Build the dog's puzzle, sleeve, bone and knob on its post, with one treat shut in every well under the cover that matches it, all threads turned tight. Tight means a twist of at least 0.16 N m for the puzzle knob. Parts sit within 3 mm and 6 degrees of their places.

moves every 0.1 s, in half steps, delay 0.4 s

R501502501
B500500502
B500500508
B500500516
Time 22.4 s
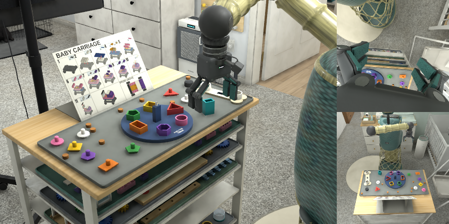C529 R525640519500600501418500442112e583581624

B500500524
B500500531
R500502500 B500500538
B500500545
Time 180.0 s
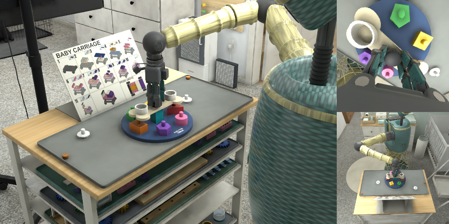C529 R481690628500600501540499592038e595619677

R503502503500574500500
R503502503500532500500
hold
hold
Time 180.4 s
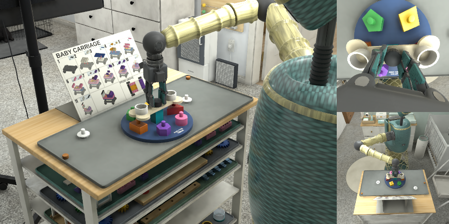C529 R481690628500600501593500537038e595618677

R503502503500504500516
hold
hold
hold
R500496500
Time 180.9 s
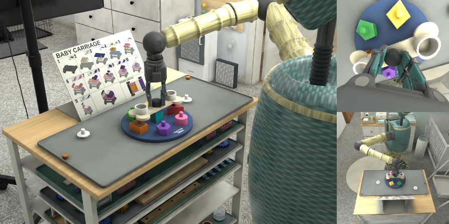C529 R481690628500600501599500515038e595617677

R500480500499498501500
R492464494499494501483
R469460477500484500500
R447468460500472500500
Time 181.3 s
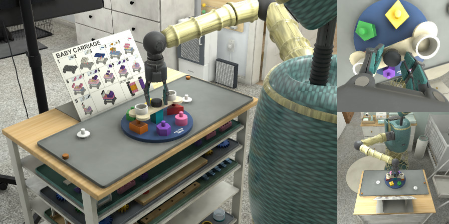C529 R481690629500600501599500514055e595617677

R435480452500466500500
R434490450500464500500e381462463
R432498449500464500500
R432502446500464500500
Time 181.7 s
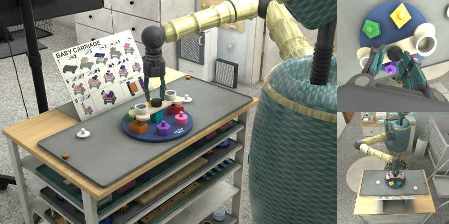C529 R478684626499600500598501519038e593613676

R434502447499464501500
R434502450500464503500
R432502449500462503500
R434502450500462500500e387488443
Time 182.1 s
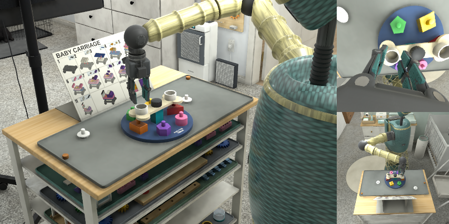C529 R464680615500600501590500544038e575609671

R434502450500464500500
R434502447499464501500
R434500447499464501500
R432500449500464503500
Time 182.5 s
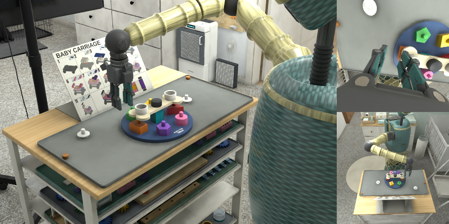C529 R449681603500600501574500567038e558607664

R432502449500464503500
R432504449500464503500
R432510449500464500500
R435522449500464500500
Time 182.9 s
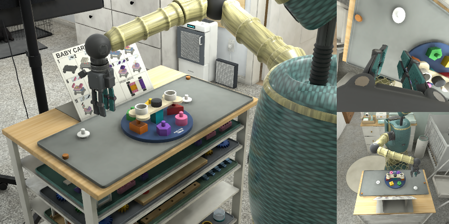C529 R434680592501600500553499585038e541608655

R437540450500466503500
R445562459500470503500
R461578471500478503500e425546436
R477582483499486501500
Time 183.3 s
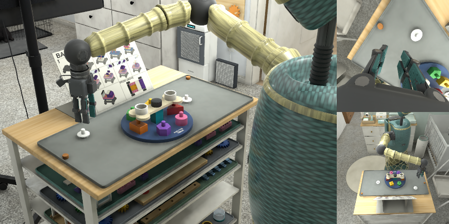C529 R419681580500600501528499596038e526609645

R492568494
R501544501
R503520503
R503506503
